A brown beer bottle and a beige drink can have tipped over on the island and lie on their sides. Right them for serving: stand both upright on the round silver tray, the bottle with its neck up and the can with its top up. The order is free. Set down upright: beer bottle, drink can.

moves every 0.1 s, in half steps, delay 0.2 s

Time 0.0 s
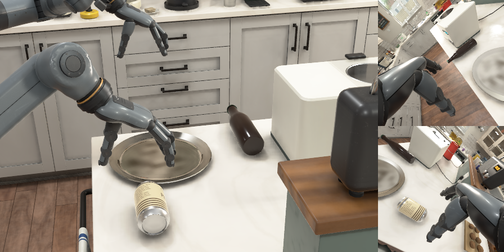C528 R473624456500600500598500518096t517487622i529606624m506607625r482607621e381614403 L466618584500600500401500483096t517513622i529394623m506393625r482393621e384600646

hold
R503506512497500499500t500504501i500496501m500495500r500495500
R505518528496500500500
R508538546491500499500i500496501m500495500r500495500
R512560558486500497500t500505501i500495500m500495500r500495500
R511572556483500496500t500507502i500497501m500499500
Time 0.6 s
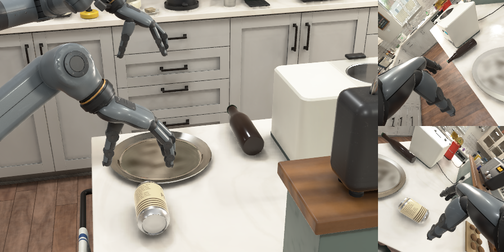C528 R474627460500600497598500518095t517491623i529602625m506603625r482602621e383612403 L466618584500600500401500483096t517513622i529394623m506393625r482393621e384600646

R508576548483500496500t500516502i499493501m500497500
R505568535488498496500t500504501i500498500m500499500
R502554521492498497500t500509501i500494501m500496500
R499534509t500493498i500503499m500499500
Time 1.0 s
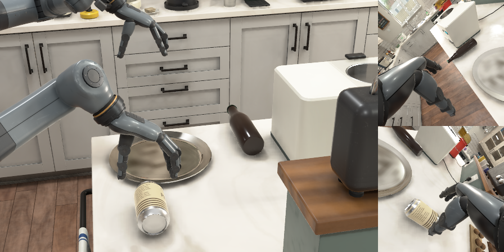C528 R476642470502599485598501517080t517501625i528596626m506600625r483598621e390608405 L466618584500600500401500483096t517513622i529394623m506393625r482393621e384600646

hold
R500502500
hold
hold
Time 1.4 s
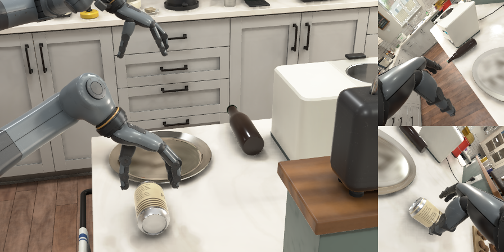C528 R476648471503598482598500518083t517498624i528597625m506598625r483598621e392611406 L466618584500600500401500483096t517513622i529394623m506393625r482393621e384600646

R500512500
R499530498
R499542498
R502544499
